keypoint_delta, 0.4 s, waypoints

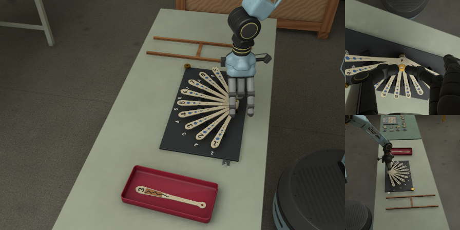R 200 909 1004, 1 100 -1, 1 -1 -100, 12, tips 0 -20 158, 30 109 169, 0 15 160, -30 108 170. Camera 1008, -2 71 70, 100 4 0

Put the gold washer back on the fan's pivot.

R500503500500500488500500512t500503499i500500500m500497498r500501499
